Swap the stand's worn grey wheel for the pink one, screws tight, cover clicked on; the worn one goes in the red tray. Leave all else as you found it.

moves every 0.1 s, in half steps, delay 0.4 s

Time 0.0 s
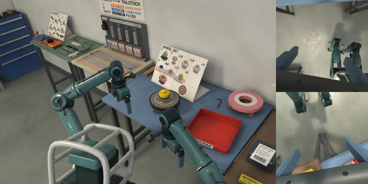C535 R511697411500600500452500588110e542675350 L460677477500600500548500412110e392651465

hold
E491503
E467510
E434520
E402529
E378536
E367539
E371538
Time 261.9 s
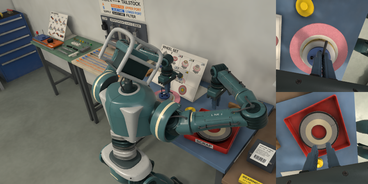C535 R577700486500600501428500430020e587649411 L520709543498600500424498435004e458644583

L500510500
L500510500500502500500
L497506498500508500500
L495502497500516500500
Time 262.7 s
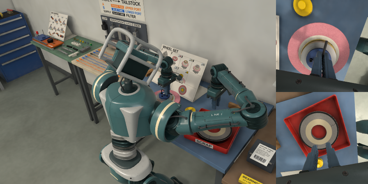C535 R577700486500600501428500430020e587649411 L520713543498600501422499438004e458646583

L490502497497524501500
L490502497500522500500
L492504498500514500500
hold
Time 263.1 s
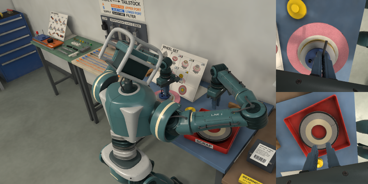C535 R577700486500600501428500430020e587649411 L518713542498600501412499452004e457647584

hold
L494504499501512503500
L489504498501522503500e497496501
L488504497500526500500
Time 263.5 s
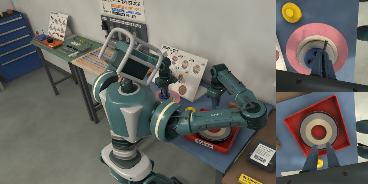C535 R577700486500600501428500430020e587649411 L517712541498600501408499460004e457648584

L488504497500524500500
L491504499501516503500
hold
hold
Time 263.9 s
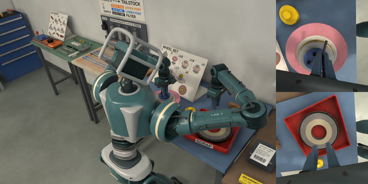C535 R577700486500600501428500430020e587649411 L516712541498600501405499469004e456647584

L493504500499510502500
L491504499499516502500
L491504499502514501500
L493504500502510501500
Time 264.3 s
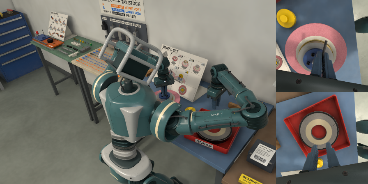C535 R577700486500600501428500430020e587649411 L515712540498600502403499476004e456647585

hold
hold
L499504502501494503500
L503504502501484503500
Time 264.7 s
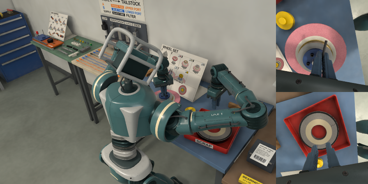C535 R577700486500600501428500430020e587649411 L514712540499600502401499483004e455648585

L507504504499478502500
L509502505499476502500
L505494503500484500500
L504486500
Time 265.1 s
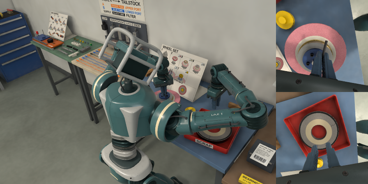C535 R577700486500600501428500430020e587649411 L514712540498600502402499480004e455648585

L515474486500498500500
L531472472501496503500e538476479
L539490465
L537510466500496500500
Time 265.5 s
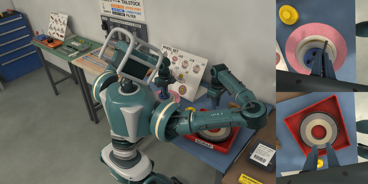C535 R577700486500600501428500430020e587649411 L516711541498600501406498467004e456647584

L522510478
L507504492
hold
hold
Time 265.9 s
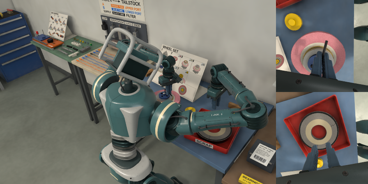C535 R577700486500600501428500430020e587649411 L523708535496600502406497465004e464644581

L499508502
L499514502
L499514502
L500510500
L500510500
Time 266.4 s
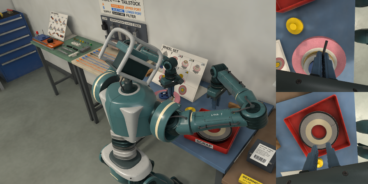C535 R577700486500600501428500430020e587649411 L524709533497600501407498464004e467645579

L498510499500502500500
L496510500499508502500
L491506499499514502500
L491504499500518500500
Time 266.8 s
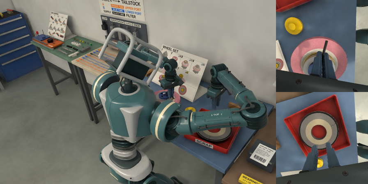C535 R577700486500600501428500430020e587649411 L524712533497600502407498464004e468646580

L491504499500518500500
L490504501500520500500
L488504500497522501500e491496504
L488504500497522501500e491498504
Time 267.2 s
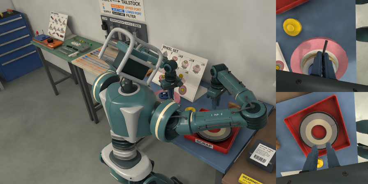C535 R577700486500600501428500430020e587649411 L523713532497600502404498471004e467647580

L487504502500522500500
hold
L496504502501506503500
hold
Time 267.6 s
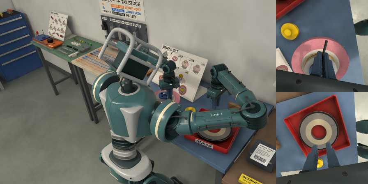C535 R577700486500600501428500430020e587649411 L522713532498600502401498484004e466647580

hold
L492504502500514500500
L486504503500526500500
L485504502502528501500
